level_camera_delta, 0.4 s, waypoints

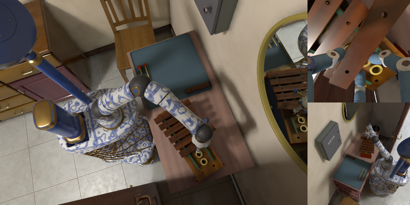R 109 1184 166, 2 100 -1, 66 -2 -75, 36, tips 0 -31 147, 19 14 145, -19 14 145. Base. Camera 1400, -11 94 31, 99 11 0

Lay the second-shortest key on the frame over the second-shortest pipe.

R482516432500520502486t500510497i497493498m502493498 B500500500
